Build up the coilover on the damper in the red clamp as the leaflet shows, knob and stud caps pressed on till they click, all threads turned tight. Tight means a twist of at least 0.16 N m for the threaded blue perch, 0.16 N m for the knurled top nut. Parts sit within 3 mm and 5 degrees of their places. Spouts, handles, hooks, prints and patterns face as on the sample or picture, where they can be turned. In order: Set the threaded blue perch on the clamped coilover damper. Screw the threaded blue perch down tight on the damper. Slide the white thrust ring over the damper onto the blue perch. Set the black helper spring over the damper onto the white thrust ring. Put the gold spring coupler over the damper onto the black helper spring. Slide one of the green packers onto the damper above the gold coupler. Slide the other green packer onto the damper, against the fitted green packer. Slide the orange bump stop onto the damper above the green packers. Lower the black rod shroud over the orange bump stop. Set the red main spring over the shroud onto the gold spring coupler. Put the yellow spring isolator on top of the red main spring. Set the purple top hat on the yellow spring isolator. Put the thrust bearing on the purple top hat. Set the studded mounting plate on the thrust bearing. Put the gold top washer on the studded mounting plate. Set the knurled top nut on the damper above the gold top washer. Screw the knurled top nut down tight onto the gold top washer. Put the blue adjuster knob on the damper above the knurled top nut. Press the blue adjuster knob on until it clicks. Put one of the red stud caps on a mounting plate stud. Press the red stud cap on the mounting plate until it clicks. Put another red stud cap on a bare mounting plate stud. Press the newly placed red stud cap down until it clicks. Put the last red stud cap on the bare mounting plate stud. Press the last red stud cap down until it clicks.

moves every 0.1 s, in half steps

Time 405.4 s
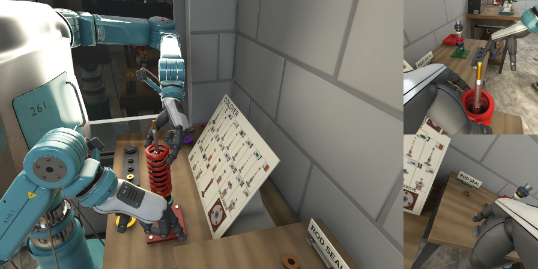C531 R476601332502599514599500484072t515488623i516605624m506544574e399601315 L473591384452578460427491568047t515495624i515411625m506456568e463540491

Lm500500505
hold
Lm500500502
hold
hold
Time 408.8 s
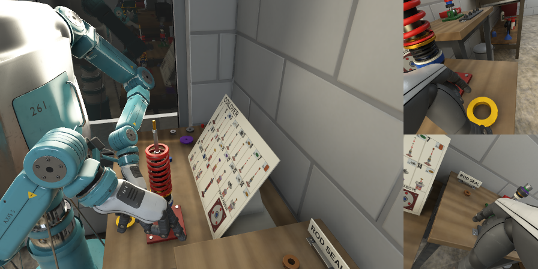C531 R476601332502599514599500484072t515488623i516605624m506544574e399601315 L444649388473588461418500557048t515496624i515410625m506456574e438584491

L493528489
L495524491
L495516494
hold
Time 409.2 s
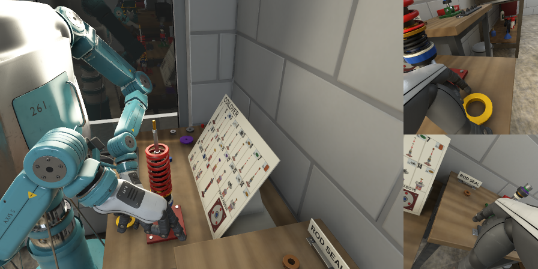C531 R476601332502599514599500484072t515488623i516605624m506544574e399601315 L443653386473588461418500557049t515497624i515410625m506456574e436587488

hold
Lt500494500i500506500
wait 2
Lt499494500i500506500
hold
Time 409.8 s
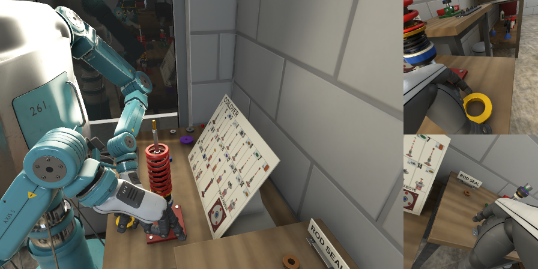C531 R476601332502599514599500484072t515488623i516605624m506544574e399601315 L442653386473588461418500557043t516493624i515415625m506456574e436588488

Lt499495500i500505500
Lt499495500i500505500
Li500505500
Lt499496500i500505500
Lt500497500i501503500
Lt500491500i501507500m500500498
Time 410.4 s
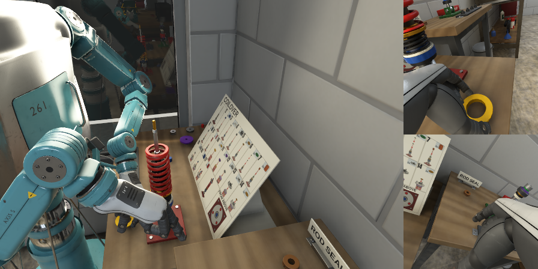C531 R476601332502599514599500484072t515488623i516605624m506544574e399601315 L442653386473588461418500557036t516489624i515421625m506456574e436588488

Lt500486499i501512498m500500497
Li501512498m500500497
Lt500485498i501514498m500500497
Lm500500497
Lm500500497
hold
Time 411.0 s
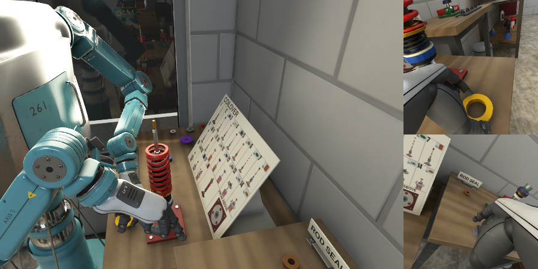C531 R476601332502599514599500484072t515488623i516605624m506544574e399601315 L442653386473588461418500557034t516488624i515422625m506456568e436588488

L502498502m500500497
L502480500e513488505
L502454498500502500500e523480507
L499428494500506500500m500500497e535468508
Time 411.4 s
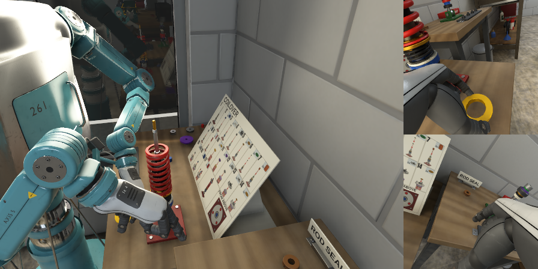C531 R476601332502599514599500484072t515488623i516605624m506544574e399601315 L443646386473588462418500558034t515488624i515422625m506456566e438586489

L499412490500512500500
L500398486500516500500
L500390484500518502500
L500388484500518502500e561434489
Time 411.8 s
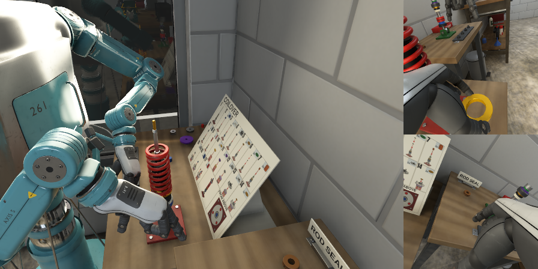C531 R476601332502599514599500484072t515488623i516605624m506544574e399601315 L442625383469588465425500567034t515488624i515422625m506456563e449576489

L498388484500520500500e560428483
L498388482500520500500e556424482
L500388482500520500500e552420478
L500388482500518502500e548414479
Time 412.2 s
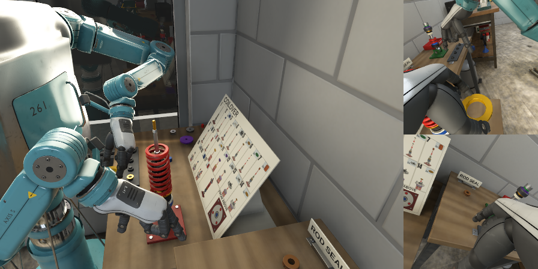C531 R476601332502599514599500484072t515488623i516605624m506544574e399601315 L442601380464588470436500577034t515488624i515422625m506456563e460560485

L500388484500518502500
L498388484500520500500
L498388484500520500500
L502388484500516502500
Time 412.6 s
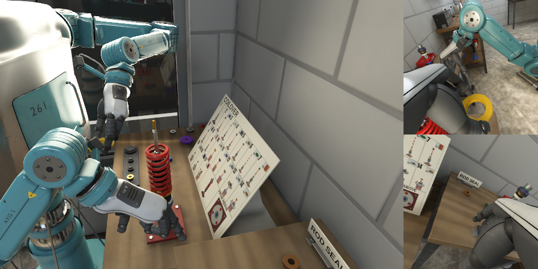C531 R476601332502599514599500484072t515488623i516605624m506544574e399602315 L442577376461589475447500585034t515488624i515422625m506456563e468541480

L515394488500512502500e509420489
L542416501500498502500e499442510
L570446516498480500500e489466531
L586480529498468500500
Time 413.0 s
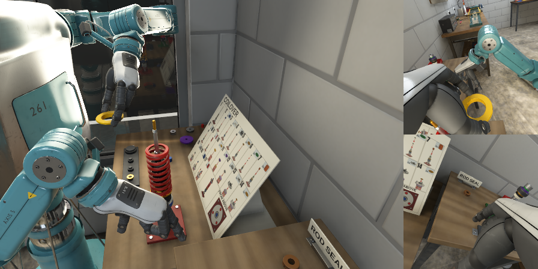C531 R476601332502599514599500484072t515488623i516605624m506544574e399602315 L450562377461588474444500583034t515488624i515422625m506456563e468529482

L588504534500464500500
L586504533500466500500
L580494527500472500500
L556502518500482500500
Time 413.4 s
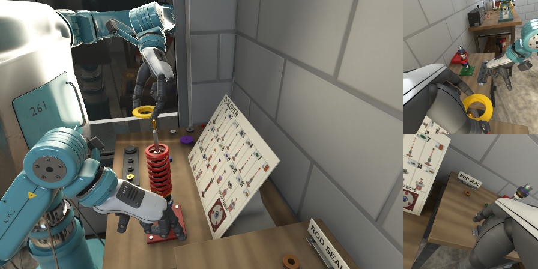C531 R476601332502599514599500484072t515488623i516605624m506544574e399602315 L470562383469588464425500566034t515488624i515422625m506456563e465529489

L529518509
L510518503500496500500
L502508500
hold
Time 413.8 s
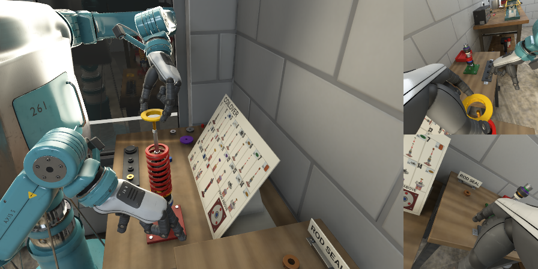C531 R476601332502599514599500484072t515488623i516605624m506544574e399602315 L472564384470588463423500564034t515488624i515422625m506456563e464531490

hold
Lt502486499m500499499
hold
L498502500
L500510498
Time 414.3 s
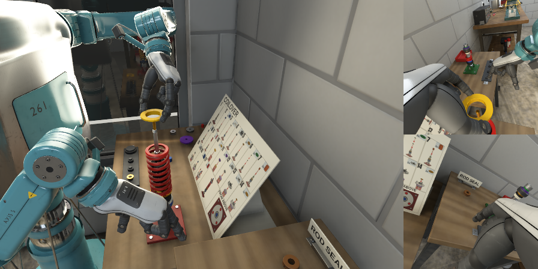C531 R476601332502599514599500484072t515488623i516605624m506544574e399602315 L472564384470588464423500564034t516488624i515422625m506455562e464531490

L500522496
L500540496e500514500
L500556500
L500564500
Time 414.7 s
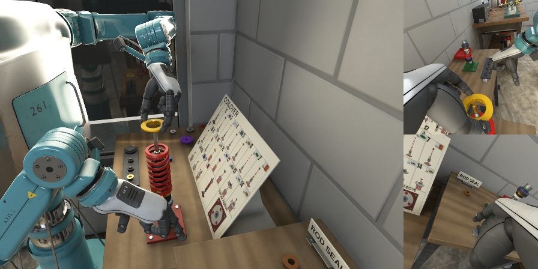C531 R476601332502599514599500484072t515488623i516605624m506544574e399601315 L472572383470588464423500564034t516488624i515422625m506455562e464534490

L500566500
L500554500
L500538500
L500520500
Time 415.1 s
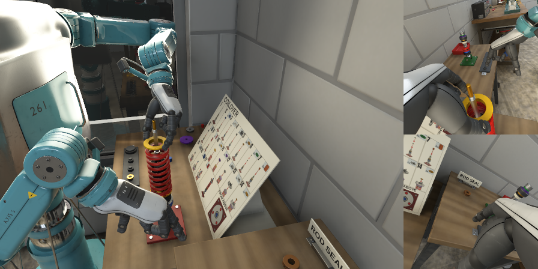C531 R476601332502599514599500484072t515488623i516605624m506544574e399601315 L472584383470588464423500564034t516488624i515422625m506455562e464541490

hold
hold
hold
L502500502
hold
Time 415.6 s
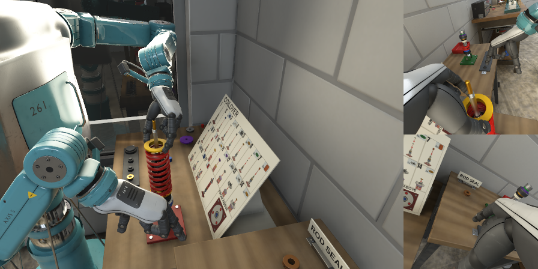C531 R476601332502599514599500484072t515488623i516605624m506544574e399601315 L472584383470588464423500564034t516488624i515422625m506455562e463542490

L502500502
hold
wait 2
L500504500t500486498
L500508500
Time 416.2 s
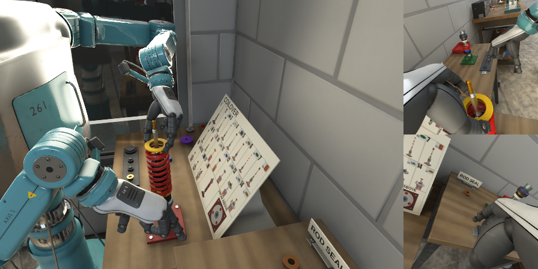C531 R476601332502599514599500484072t515488623i516605624m506544574e399601315 L472585384470588464423500564034t516488624i515422625m506455562e463542490

L500512500
L500512498t500489499i501510499
Lt500496500i500503500
L500502500t500501500i500499500
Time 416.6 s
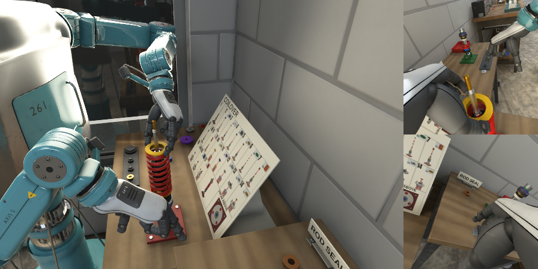C531 R476601332502599514599500484072t515488623i516605624m506544574e399601315 L472587383470588464423500564035t516488624i515421625m506455562e463543490

Lt500501500i500499500
Lt500502500i500499500
Lt500502500i500498500
Lt500506500i500494500m500501502
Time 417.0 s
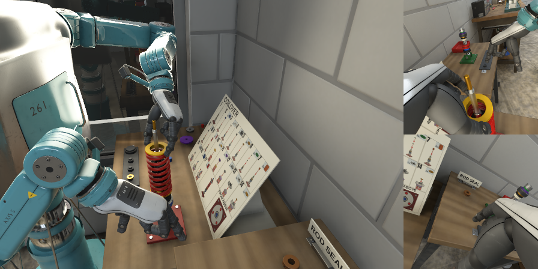C531 R476601332502599514599500484072t515488623i516605624m506544574e399601315 L472587383470588464423500564038t516490624i515419625m506455562e463543490

Lt500505500i500493500m500501506
Lt499503500i500495500
Lt499500500m500500506
Lm500500506
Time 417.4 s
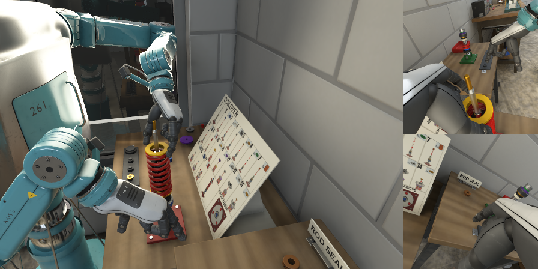C531 R476601332502599514599500484072t515488623i516605624m506544574e399601315 L472587384470588464423500564045t515495624i515413626m506456569e463543490

hold
Lm500500503
hold
Lm500500501
hold
L502490504
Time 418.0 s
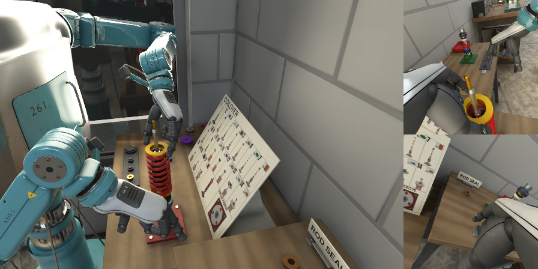C531 R476601332502599514599500484072t515488623i516605624m506544574e399601315 L472587384470588464423500564045t515494624i515413626m506456574e463543490

L510470513
L517450522
L524436532500502500500
L522452550500504500500t500504500i500496500e479462545
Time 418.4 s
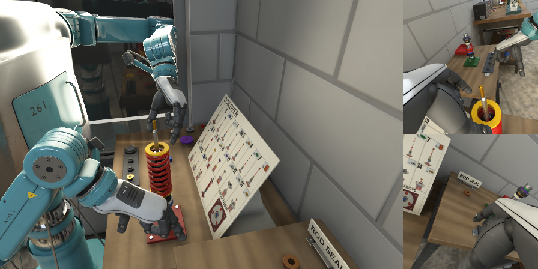C531 R476601332502599514599500484072t515488623i516605624m506544574e399601315 L476578388470588464424500565045t515494624i515413626m506456574e462538494

L512488575500506500500
L502522590500508500500
L499540595500510500500
L499548595502512500500
